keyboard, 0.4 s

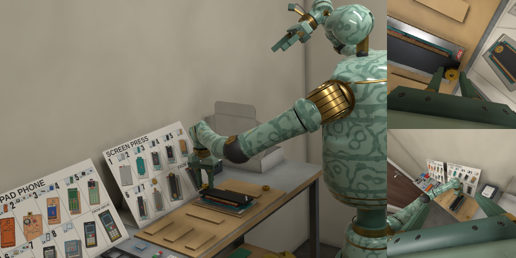R 292 298 1897, -80 56 -21, -14 17 98, 110. L -17 785 1823, 1 100 1, -86 1 51, 38. Base. Camera 1705, -2 29 96, 100 8 0

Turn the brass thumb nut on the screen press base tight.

L> a1 f1 k1 q47
